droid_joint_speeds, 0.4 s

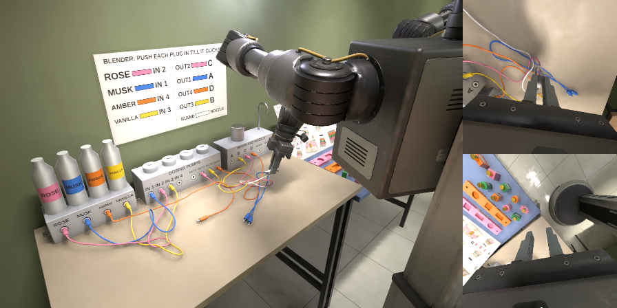R joints 115 25 -106 138 -70 12 -70, 374 -169 249, 0 0 -100, -100 -2 0, 26. L joints 98 16 -124 122 -74 -7 99, 410 219 98, 2 26 -97, -100 8 0, 12. Torso joints 795. Camera -393 519 590, 88 -16 -45, -19 -98 -2

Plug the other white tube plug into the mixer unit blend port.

[0.01, 0.00, 0.00, 0.00, 0.00, 0.01, 0.00, 0.76, 0.06, -0.18, 0.01, -0.47, 0.14, -0.01, -1.35, 1.00, -0.003]
